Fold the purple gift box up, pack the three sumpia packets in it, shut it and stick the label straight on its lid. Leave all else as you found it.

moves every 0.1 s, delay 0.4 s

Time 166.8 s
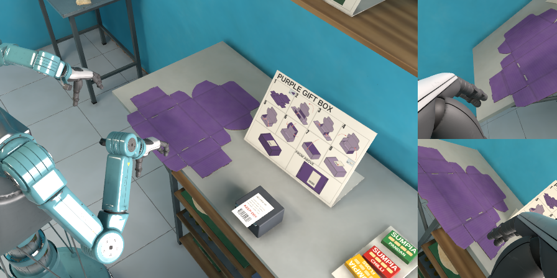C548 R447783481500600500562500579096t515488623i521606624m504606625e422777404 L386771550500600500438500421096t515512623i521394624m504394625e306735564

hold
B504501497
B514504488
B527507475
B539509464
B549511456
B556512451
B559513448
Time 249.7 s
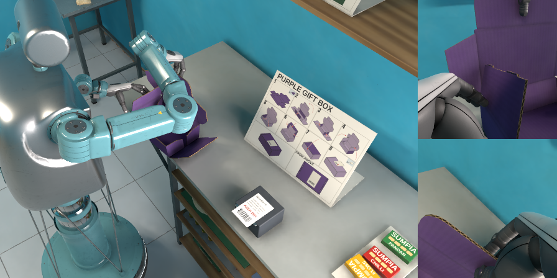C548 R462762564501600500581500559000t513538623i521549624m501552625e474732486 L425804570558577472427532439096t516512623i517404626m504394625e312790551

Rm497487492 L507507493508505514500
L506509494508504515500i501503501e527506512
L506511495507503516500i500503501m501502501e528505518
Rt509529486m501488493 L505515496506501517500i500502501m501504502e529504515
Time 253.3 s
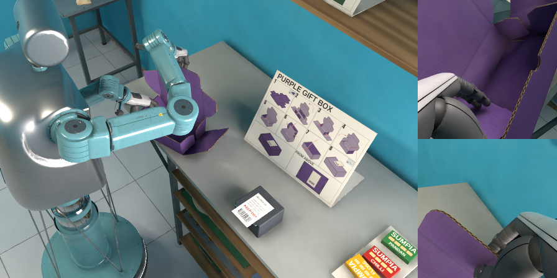C548 R466762570500600500562500579000t514539623i519550624m504551625e475732484 L429811559494600507412498452082t515500626i521409627m505399625e349795566

Lt500506499i500492500m499499500
Lt500504499i500495500m499500500
L500502499500503500500t500497500i500503500m499505500
L500503497502509500500t500496500i500504500m499505500
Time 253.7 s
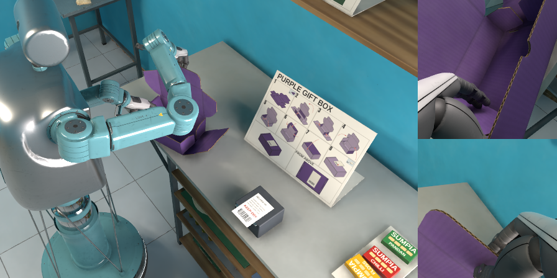C548 R466762570500600500562500579000t515539623i519550624m505551625e475732484 L428813559492599509412497453085t515503625i521406626m505399626e348795566

L499503498503514501500t500496500
L498502501502515500500t500497499i500502499m500505500
L498502503501515500500t500496499i500503499m500505500
L498502504502515500500t500496500i500504500m500501500
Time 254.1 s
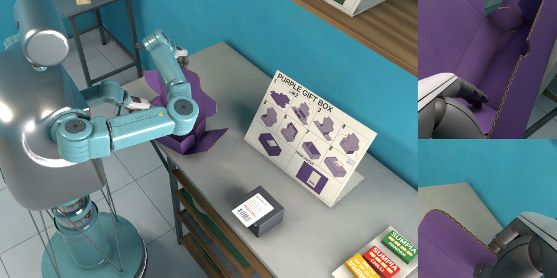C548 R466762570500600500562500579000t515539623i519550624m506551625e475732484 L428813559492599510411497454092t515506625i521400626m505398625e348795566

L499501504502515500500t500494500i500505500m500499500
L499502504500515500500t500493500i500506500
L500502505499515499500
L500502505500515499500t500494500i500505500
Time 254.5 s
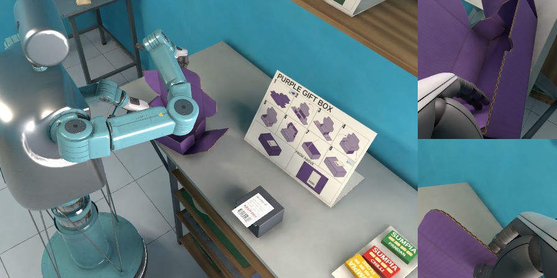C548 R466762570500600500562500579000t515539623i519550624m506551625e475732484 L427814559495599515403499477081t515500624i521406625m504402625e343793574

L501501505500515500500t500494500i500500501
L502501505500515500500i500499500
L503501506499515500500t500495500i500499500
L503502506499515500500i500499499
